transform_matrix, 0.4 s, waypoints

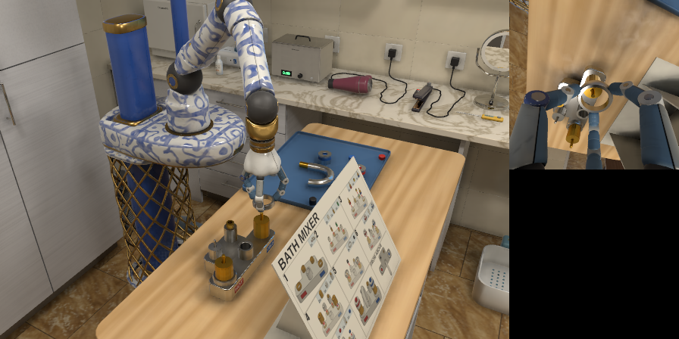R 485 -258 142, 0 1 -100, 99 -15 0, 49, tips 0 -31 146, 29 17 146, -29 16 146. Base. Camera 959 -1096 810, -44 74 -52, 86 50 -2
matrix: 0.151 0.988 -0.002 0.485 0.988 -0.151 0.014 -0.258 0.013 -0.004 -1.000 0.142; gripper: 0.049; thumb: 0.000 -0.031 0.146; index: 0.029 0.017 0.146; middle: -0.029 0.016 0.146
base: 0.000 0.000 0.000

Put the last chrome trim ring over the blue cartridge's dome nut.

matrix: 0.152 0.988 0.002 0.486 0.988 -0.152 0.009 -0.271 0.009 0.001 -1.000 0.136; gripper: 0.035; thumb: 0.000 -0.019 0.142; index: 0.011 0.009 0.140; middle: -0.013 0.008 0.140
